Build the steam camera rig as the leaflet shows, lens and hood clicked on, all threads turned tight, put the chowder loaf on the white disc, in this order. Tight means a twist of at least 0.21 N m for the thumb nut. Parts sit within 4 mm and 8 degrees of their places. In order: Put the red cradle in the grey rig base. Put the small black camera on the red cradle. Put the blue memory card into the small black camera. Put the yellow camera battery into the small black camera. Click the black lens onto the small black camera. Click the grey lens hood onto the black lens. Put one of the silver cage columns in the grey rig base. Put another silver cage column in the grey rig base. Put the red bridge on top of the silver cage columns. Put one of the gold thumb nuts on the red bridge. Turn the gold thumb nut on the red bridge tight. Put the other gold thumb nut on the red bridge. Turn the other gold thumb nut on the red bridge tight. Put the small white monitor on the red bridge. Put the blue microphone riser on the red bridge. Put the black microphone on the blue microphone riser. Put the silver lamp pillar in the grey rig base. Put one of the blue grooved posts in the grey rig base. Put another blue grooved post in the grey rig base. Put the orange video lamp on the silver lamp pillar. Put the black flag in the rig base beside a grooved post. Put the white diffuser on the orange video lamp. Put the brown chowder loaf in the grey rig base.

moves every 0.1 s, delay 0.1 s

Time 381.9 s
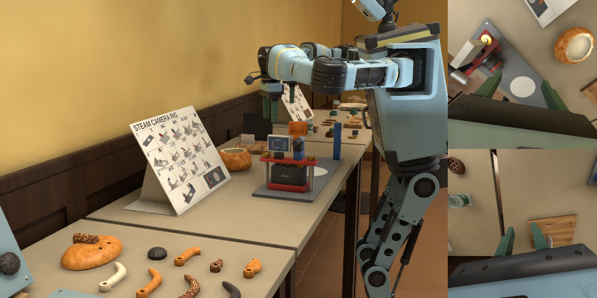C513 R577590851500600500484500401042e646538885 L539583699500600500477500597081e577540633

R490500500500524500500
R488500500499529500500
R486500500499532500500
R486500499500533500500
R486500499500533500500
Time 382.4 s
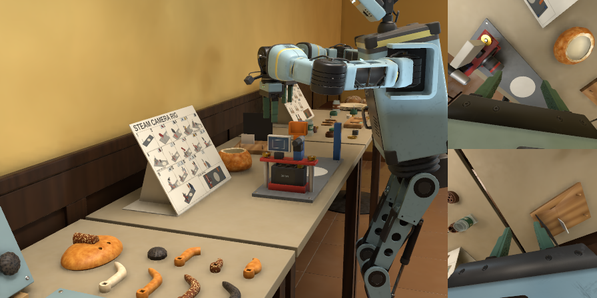C513 R569590851500600500434500425047e639538883 L539583699500600500477500597081e577540633

R486500500500534500500e487496496
R486500500499534500500
R486500500499533500500
R486500500500533500500
R486500500500533500500
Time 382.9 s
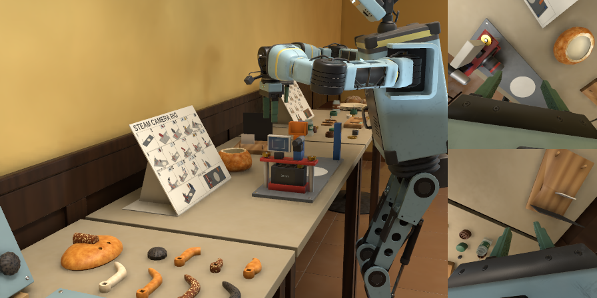C513 R563590851500600499404500474047e634538882 L539583699500600500477500597081e577540633

R486500499500533500500
R486500499500533500500e488497495
R486500499499533500500e488496495
R486500500499533500500
R487500500500534500500
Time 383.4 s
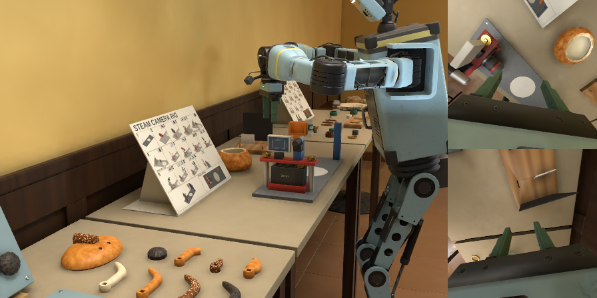C513 R554590851500600500409500542047e626537878 L539583699500600500477500597081e576541633

R486499500500533500500
R486500500500533500500
R486501499499533500500
R486500500499533500500e488497493
R486500500500534500500e488496493
